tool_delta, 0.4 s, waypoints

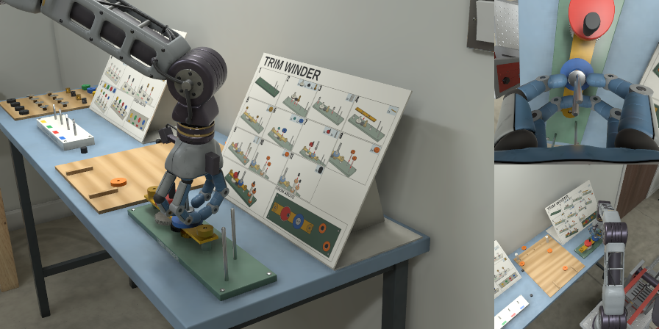R -113 462 995, -11 99 12, 72 0 69, 25, tips 18 -20 130, 18 21 131, -18 6 131, -18 -9 130. Base. Camera 1335, -2 35 94, 100 4 0

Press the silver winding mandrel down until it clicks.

R500500497500500500481t500507498i500492496m500493496r500507496 B500500500
